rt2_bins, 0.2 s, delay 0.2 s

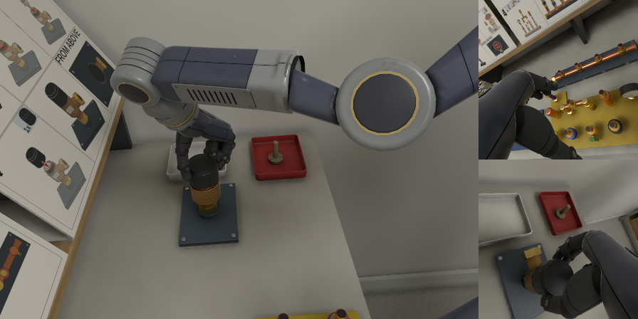R 483 -525 126, 16 7 -99, -92 -37 -17, 50, tips 15 14 124, 23 79 125, 6 78 125, -10 43 56, -22 42 51. L 425 -52 263, 0 0 -100, -100 0 0, 96, tips 15 12 123, 21 -106 124, 4 -106 125, -13 -107 122, -28 -104 102. Base. Camera 582 4 591, -23 -73 -65, -94 35 -6

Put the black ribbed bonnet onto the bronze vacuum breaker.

0 128 127 128 129 126 168 101 128 125 128 128 130 128 128 130 128 128 128 128 128 128 128 128 128 128 128 128 128 0 128 128 128 128 128 128 128 128 128 128 128 128 128 128 128 128 128 128
